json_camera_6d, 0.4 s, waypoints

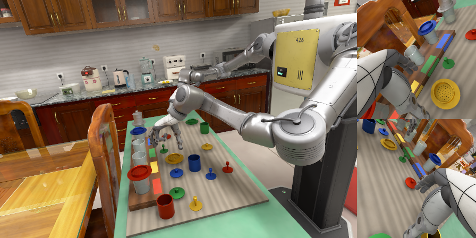R 4 -26 1116, 9 93 35, -68 32 -66, 95, tips 10 -5 134, 26 106 135, 7 107 135, -11 43 71. L -44 103 784, 9 92 37, 95 4 -32, 94, tips 10 4 134, 25 -106 136, 7 -106 135, -11 -43 71. Base. Camera 485, -11 -92 -37
{"right": {"position": [0.004, -0.026, 1.116], "rotation": [0.730, 0.180, -0.659, -0.677, 0.317, -0.664], "gripper": 0.095, "thumb": [0.010, -0.005, 0.134], "index": [0.026, 0.106, 0.135], "middle": [0.007, 0.107, 0.135], "ring": [-0.011, 0.043, 0.071]}, "left": {"position": [-0.044, 0.103, 0.784], "rotation": [0.314, -0.381, 0.869, 0.945, 0.039, -0.325], "gripper": 0.094, "thumb": [0.010, 0.004, 0.134], "index": [0.025, -0.106, 0.136], "middle": [0.007, -0.106, 0.135], "ring": [-0.011, -0.043, 0.071]}, "base": [0.000, 0.000, 0.000]}

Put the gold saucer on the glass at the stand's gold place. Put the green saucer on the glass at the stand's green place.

{"right": {"position": [0.077, -0.016, 1.188], "rotation": [0.759, 0.158, -0.631, -0.644, 0.326, -0.692], "gripper": 0.095, "thumb": [0.010, -0.004, 0.134], "index": [0.026, 0.105, 0.135], "middle": [0.007, 0.107, 0.135], "ring": [-0.011, 0.043, 0.071]}, "left": {"position": [-0.023, 0.137, 0.830], "rotation": [0.322, -0.376, 0.869, 0.943, 0.043, -0.331], "gripper": 0.094, "thumb": [0.010, 0.004, 0.134], "index": [0.025, -0.106, 0.136], "middle": [0.007, -0.106, 0.135], "ring": [-0.011, -0.043, 0.071]}, "base": [0.000, 0.000, 0.000]}
